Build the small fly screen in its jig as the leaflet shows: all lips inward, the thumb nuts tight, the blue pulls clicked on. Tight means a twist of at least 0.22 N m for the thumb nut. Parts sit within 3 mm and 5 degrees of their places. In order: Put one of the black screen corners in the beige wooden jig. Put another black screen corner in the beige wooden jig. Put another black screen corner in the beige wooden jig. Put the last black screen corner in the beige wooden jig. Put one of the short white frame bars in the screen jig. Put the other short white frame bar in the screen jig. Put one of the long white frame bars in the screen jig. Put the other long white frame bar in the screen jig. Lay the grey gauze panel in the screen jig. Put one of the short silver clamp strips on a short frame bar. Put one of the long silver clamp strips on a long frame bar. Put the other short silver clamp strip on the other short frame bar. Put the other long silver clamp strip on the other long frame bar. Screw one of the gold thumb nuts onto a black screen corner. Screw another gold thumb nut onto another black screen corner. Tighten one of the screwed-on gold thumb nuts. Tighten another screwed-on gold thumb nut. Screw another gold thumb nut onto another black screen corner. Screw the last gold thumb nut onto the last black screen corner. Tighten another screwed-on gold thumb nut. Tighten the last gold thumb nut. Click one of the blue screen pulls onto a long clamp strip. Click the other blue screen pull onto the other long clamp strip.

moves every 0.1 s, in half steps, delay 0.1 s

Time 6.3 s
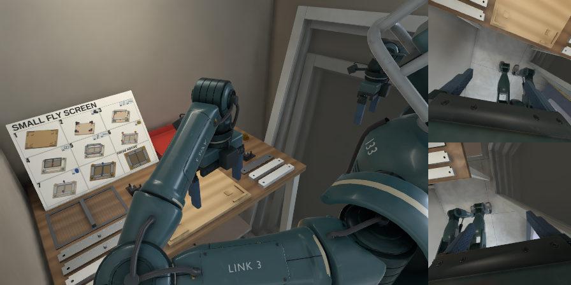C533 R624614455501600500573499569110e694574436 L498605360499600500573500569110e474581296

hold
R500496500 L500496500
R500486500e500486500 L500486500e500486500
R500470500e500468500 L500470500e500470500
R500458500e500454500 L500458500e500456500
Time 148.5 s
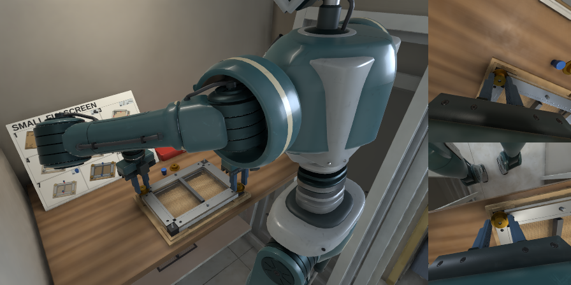C533 R515656420500600502425501434035e561606479 L435655420500600500567500574024e431566354

R500494500499398498500
R500496500499386498500
R500500500500386500500e466450521
R500500500500386500500
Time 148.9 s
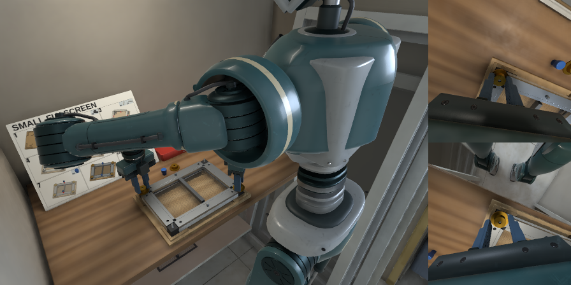C533 R515656420500600501492501400035e555596484 L435655420500600500567500574024e431566354

R500500500500386500500
R500500500500386500500
R500500500500386500500
R500500500499386498500
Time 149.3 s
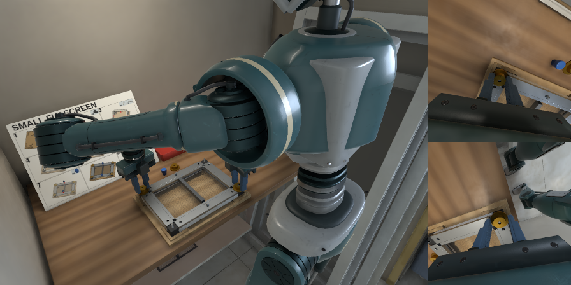C533 R515656420499600501568501427035e548587486 L435655420500600500567500574024e431566354

R500500500500386500500
R500500500500386500500
R500498500502384499500
R498500501502384499500
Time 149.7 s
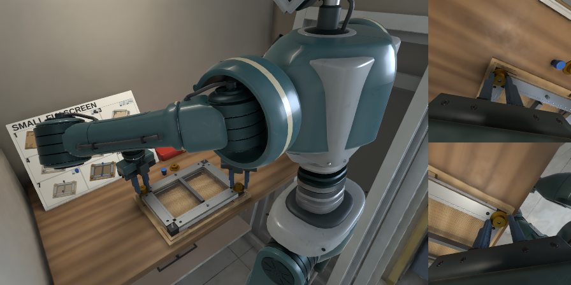C533 R515656420499600502600501500035e542578486 L435655420500600500567500574024e431566354

R500500500500386500500e471452494
R500500500499386498500
R500498500499386498500
R498500501500386500500
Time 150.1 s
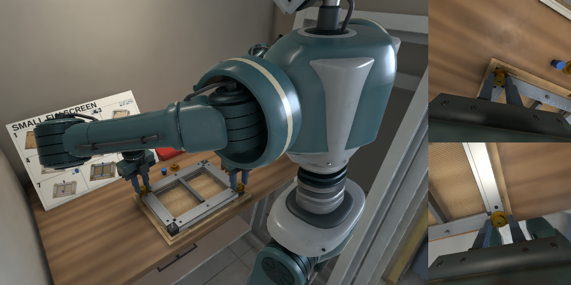C533 R515656420500600501568499574035e537568484 L435655420500600500567500574024e431566354

R500502500500386500500
R500504500500386500500
R500504500500410500482
R500502500500454500500
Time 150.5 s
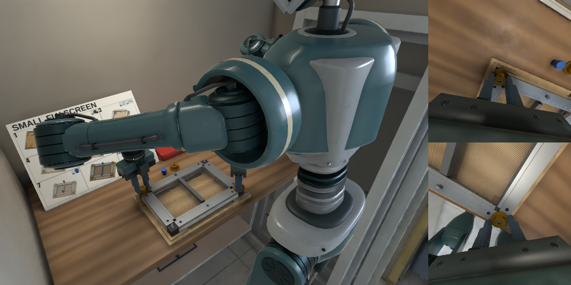C533 R515656420499600501498499600032e532561481 L435655420500600500567500574024e431566354

hold
hold
hold
hold
R500500500500520500490
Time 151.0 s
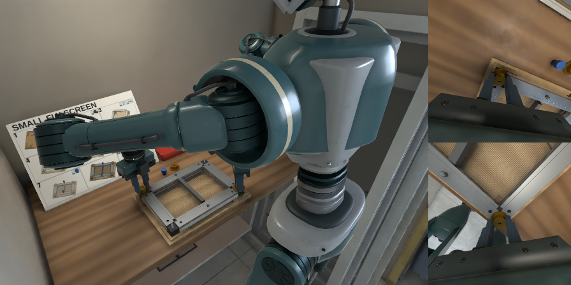C533 R515656420499600501492499600025e532561481 L435655420500600500567500574024e431566354

R500500500500554500500
R500500500500582500500
R501500502500592500500
R500500500500590500500e517528510
